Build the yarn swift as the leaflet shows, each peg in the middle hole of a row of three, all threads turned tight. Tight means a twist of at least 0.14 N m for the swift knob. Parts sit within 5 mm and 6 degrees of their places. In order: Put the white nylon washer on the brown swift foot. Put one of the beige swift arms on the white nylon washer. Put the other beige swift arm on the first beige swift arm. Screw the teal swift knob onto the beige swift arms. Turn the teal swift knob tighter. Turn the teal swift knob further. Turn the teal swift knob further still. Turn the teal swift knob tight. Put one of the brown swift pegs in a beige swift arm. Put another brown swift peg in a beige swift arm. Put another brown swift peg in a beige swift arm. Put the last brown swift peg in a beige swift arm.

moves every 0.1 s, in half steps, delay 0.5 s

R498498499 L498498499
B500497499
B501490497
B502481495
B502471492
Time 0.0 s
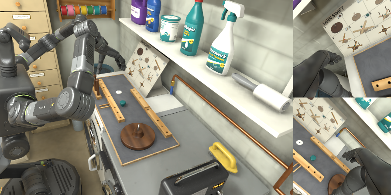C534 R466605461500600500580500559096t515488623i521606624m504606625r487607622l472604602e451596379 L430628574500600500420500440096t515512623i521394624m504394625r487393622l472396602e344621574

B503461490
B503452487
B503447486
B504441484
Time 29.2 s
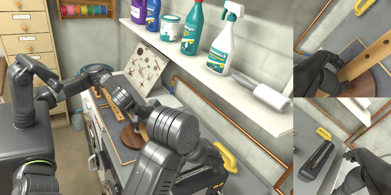C534 R539605329500600500590500544096t515488623i521606624m504606625r487607622l472604602e487609270 L509660424495599509410499457030t515475624i524430625m506430625r490457556l478458551e447622476

L498508501
L497508500
L497508500
L497508500
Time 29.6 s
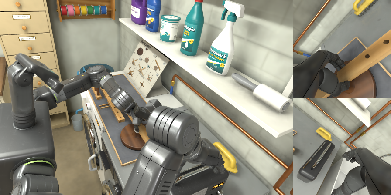C534 R539605329500600500590500544096t515488623i521606624m504606625r487607622l472604602e487609270 L509662424495599509410499457030t515475624i524430625m506430625r490457556l478458551e447624476

L497508500
L497508500
L498508501
L498508501
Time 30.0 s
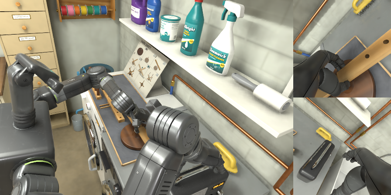C534 R539605329500600500590500544096t515488623i521606624m504606625r487607622l472604602e487609270 L509665424495599509410499456030t515475624i524430625m506430625r490457556l478458551e447625477

hold
hold
L497496500
hold
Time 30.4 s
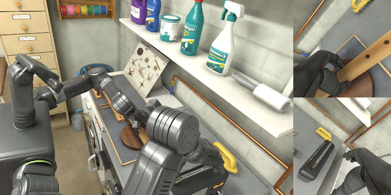C534 R539605329500600500590500544096t515488623i521606624m504606625r487607622l472604602e487609270 L509667424495599509410499456030t515475624i524430625m506430625r490457556l478458551e448626477

hold
hold
hold
hold
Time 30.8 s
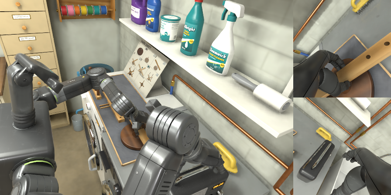C534 R539605329500600500590500544096t515488623i521606624m504606625r487607622l472604602e487609270 L509667424495599509410500456030t515475624i524430625m506430625r490457556l478458551e448627477

Lt501483496i499508499m500509497
Lt501500500i500501500m500501500
L496496501t500501500i500499500m500499500
L496494501t500501500i500498500m500498500
Lt500501500i500498500m500498500
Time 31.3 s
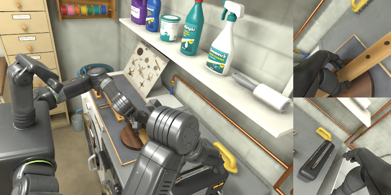C534 R539605329500600500590500544096t515488623i521606624m504606625r487607622l472604602e487609270 L509667424495599509410499456030t515475624i524430625m506430625r490457556l478458551e448627477

L498492501t500502500i500497500m500498500
L498482501t500508500i500493500m500494500r500502504l501502502
L497470503t500506500i500494500r500501503l500501503
L489460512i500498500r500502507l501502505
L481456527r500501504l500501504
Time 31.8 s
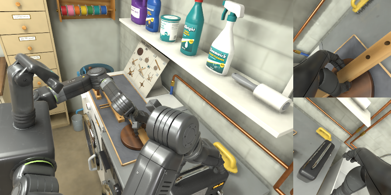C534 R539605329500600500590500544096t515488623i521606624m504606625r487607622l472604602e487609270 L509667424495599509410499457035t515478624i524428625m506428626r490457556l478458551e448626477

L465460554499500498500i500501500r500500504
L450472576r500500502l500500502
L439486594496500498500r500500502e419502574
L436496596r500500502l501500502
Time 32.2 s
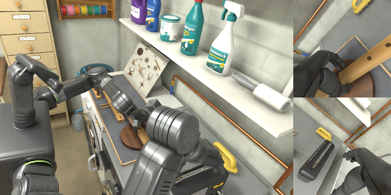C534 R539605329500600500590500544096t515488623i521606624m504606625r487607622l472604602e487609270 L509663424495599509410499457047t515484624i524422625m506422626r490458559l478459553e447624477

L437498598496500498500r500500502
L437498598r500501501
L437500598496500498500r500501501
L437500595
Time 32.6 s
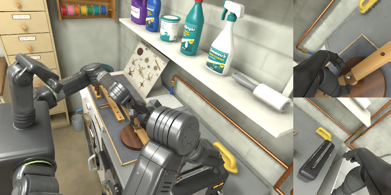C534 R539605329500600500590500544096t515488623i521606624m504606625r487607622l472604602e487609270 L500657437496600508410500457047t515485624i524423625m506422626r490459564l478460558e436623488

L435500599499500498500e384518538
L436500596499500498500e382514529
L437500598496500498500e380516521
L437500598e380514512
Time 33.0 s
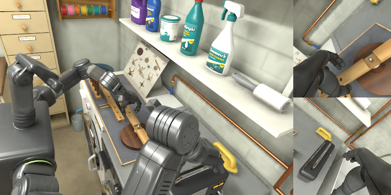C534 R539605329500600500590500544096t515488623i521606624m504606625r487607622l472604602e487609270 L490657454497600506410500457047t515485624i524423625m506422626r490459566l479461559e416627501

L437500598496500498500e385514502
L436502596
L437510595497498497500
L442524588
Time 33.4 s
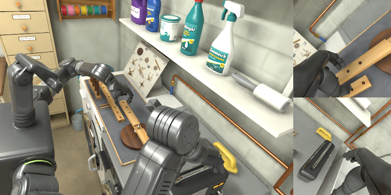C534 R539605329500600500590500544096t515488623i521606624m504606625r487607622l472604602e487610270 L478657473498600504410500457047t515485624i524423625m506422626r490460566l479460559e393631507

L454550569499500498500
L470568545
L484570522
L495554507
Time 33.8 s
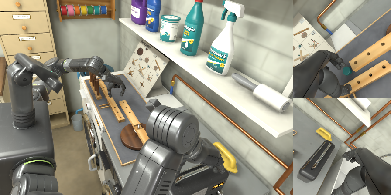C534 R539604329500600500590500544096t515488623i521606624m504606625r487607622l472604602e487609270 L466658492499600501410500457047t515485624i524423625m506422626r490460566l479460559e371633507

L498530501
hold
L499500498
hold
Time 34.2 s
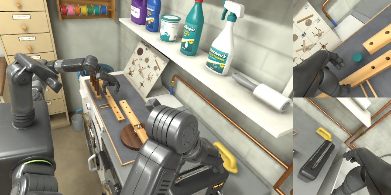C534 R539604329500600500590500544096t515488623i521606624m504606625r487607622l472604602e487609270 L459668504500600500410500457047t515485624i524423625m506422626r490460566l479460559e360636504

hold
hold
hold
L500498497
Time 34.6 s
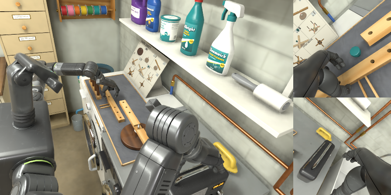C534 R539604329500600500590500544096t515488623i521606624m504606625r487607622l472604602e487609270 L458674505500600501410500457047t515485624i524423625m506422626r490460566l479460559e359636504

L502498496
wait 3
L498510501
L498520501
L497526500
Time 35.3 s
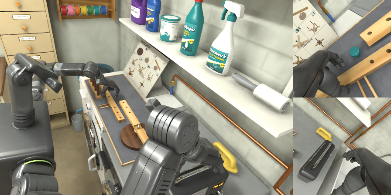C534 R539604329500600500590500544096t515488623i521606624m504606625r487607622l472604602e487609270 L459674504500600501410500457047t515485624i524423625m506422626r490460566l479460559e359637504

L499524498
L499522498
L500518500
hold
hold
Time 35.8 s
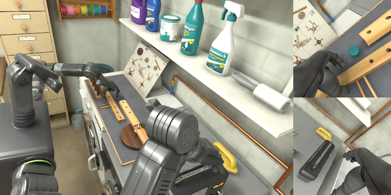C534 R539604329500600500590500544096t515488623i521606624m504606625r487607622l472604602e487609270 L459677504500600501410500457047t515485624i524423625m506422626r490460566l479460559e359637504

hold
Lt500497500i500503500m500504500
Lt500495500i500505500m500506500
Lt500495500
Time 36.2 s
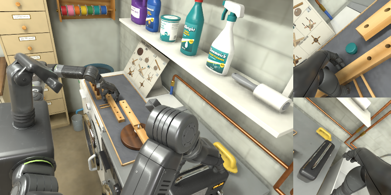C534 R539604329500600500590500544096t515488623i521606624m504606625r487607622l472604602e487609270 L459681504500600501410500457047t515485624i524423625m506422626r490460566l479460559e358637504

Lt500495500i500505500m500506500
Lt500496500i500505500m500506500
Lt500496500i500505500m500506500
Lt500499500i500501500m500502499
L497500500t501486497i499505499m500507497r500500499l500500499
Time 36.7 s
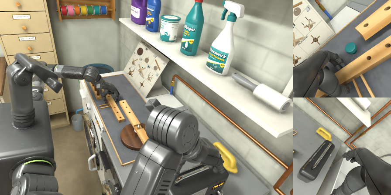C534 R539604329500600500590500544096t515488623i521606624m504606625r487607622l472604602e487609270 L459681504500600501410500457039t515481624i524427625m506427626r490460566l479460559e358637504

Lt502473492i498512497m499513495r500500497l500500497
Lt503465487i498517495m499517493
Lr500500497
Lt503466487i498518494m500519492r500500497l501499498
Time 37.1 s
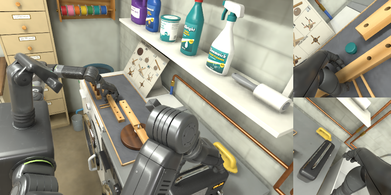C534 R539604329500600500590500544096t515488623i521606624m504606625r487607622l472604602e487609270 L459681504500600501410500457032t516477624i524430625m506431626r490460565l479460559e358637504

Ll501499498
Lr500500497l501499498
Ll500500498
Lr500499497l500500498
L499492498501500502500
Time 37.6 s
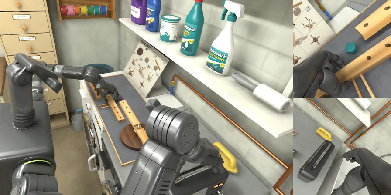C534 R539604329500600500590500544096t515488623i521606624m504606625r487607622l472604602e487609270 L459681504500600501410500457030t515476624i523431625m506431625r490460562l479460556e358637504

L499482498505500503500i498518495r500499498l500499498
L495466494508500503500
L488454489511500504500
L487438482508504503500r499499499
L496420474505510503500
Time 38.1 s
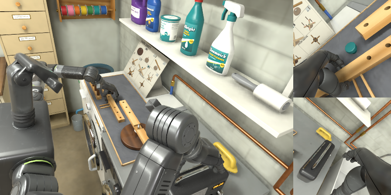C534 R539604329500600500590500544096t515488623i521606624m504606625r487607622l472604602e487609270 L459681504500600501410500456030t516476624i523431625m507431625r490459558l479459553e358637504

L511418461503522500500
L526438445500532500500
L535464434500540500500e542490511
L537478430500542500500e543490510
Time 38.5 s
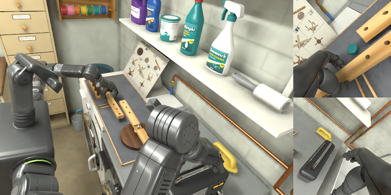C534 R539604329500600500590500544096t515488623i521606624m504606625r487607622l472604602e487609270 L457674503497600507410500457030t515476624i524431625m507431626r490459557l478459551e359637504

L536482431500542500500
L534484430500542500500
L536484431500542500500
L536484429500542500500
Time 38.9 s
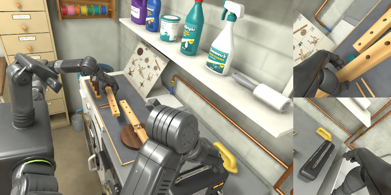C534 R539604329500600500590500544096t515488623i521606624m504606625r487607622l472604602e487609270 L461662494499600508403501475030t515476624i524431625m507431625r490458556l478458551e366635506

L536484429500542500500
L534484430502542499500
L534482433502542499500e561490500
L536482431500542500500e562488498
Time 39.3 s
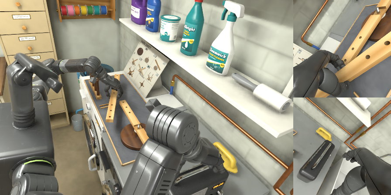C534 R539604329500600500590500544096t515488623i521606624m504606625r487607622l472604602e487609270 L469659479501600508400500507030t515476624i524431625m507431626r490458556l478458551e375634507

L536482429499542498500
L534484430499542498500
L533484431500542500500
L533484431500542500500
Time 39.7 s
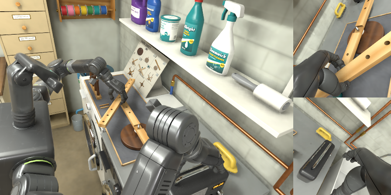C534 R539605329500600500590500544096t515488623i521606624m504606625r487607622l472604602e487609270 L475657467503600508405500531030t515476624i524431625m507431625r490458556l478458551e387633508

L534484433500542500500
L536484431500542497500
L536484431500542497500
L534488430499542498500e574492467
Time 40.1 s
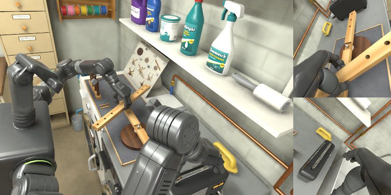C534 R539604329500600500590500544096t515488623i521606624m504606625r487607622l472604602e487609270 L483654453505600506418500557030t515476624i524431625m507431626r490458556l478458551e401632506

L531502435500540500500
L526522448502532499500
L516538464500522500500
L507540483
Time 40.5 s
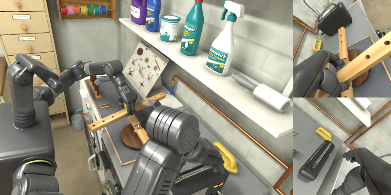C534 R539605329500600500590500544096t515488623i521606624m504606625r487607622l472604602e487609270 L491651438507600504440501580030t515476624i524431625m507431625r490458556l478458551e416632501

L500530497
L497512503500500497500t504466487m498519492r500499499
hold
L497496500
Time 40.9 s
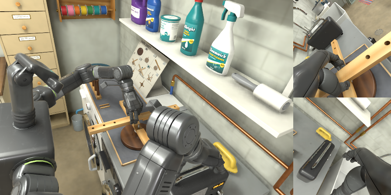C534 R539605329500600500590500544096t515488623i521606624m504606625r487607622l472604602e487609270 L496655429507600503456500590030t515476624i524431625m507431626r490458556l478458551e427633495

hold
hold
hold
L494496502
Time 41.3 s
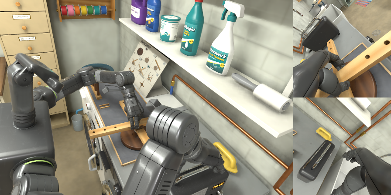C534 R539604329500600500590500544096t515488623i521606624m504606625r487607622l472604602e487609270 L496659428507600503457500590030t516476624i523431625m506431625r490457556l478458551e427635496

hold
hold
hold
L498498501
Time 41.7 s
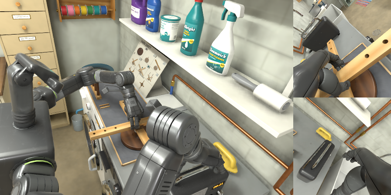C534 R539605329500600500590500544096t515488623i521606624m504606625r487607622l472604602e487609270 L496659428507600503457500590030t516476624i523431625m506431625r490457556l478458551e427635495

L498498501502502499500
L498498501502504499500
L497498500502506499500
L499500498
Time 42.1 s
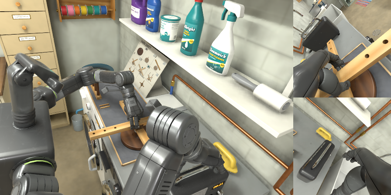C534 R539605329500600500590500544096t515488623i521606624m504606625r487607622l472604602e487609270 L496659428507600503457500590030t516476624i523431625m506431625r490457556l478458551e427635496

L499504498500502497500
L498506501
L498508501t502466487m499518493
L498510501
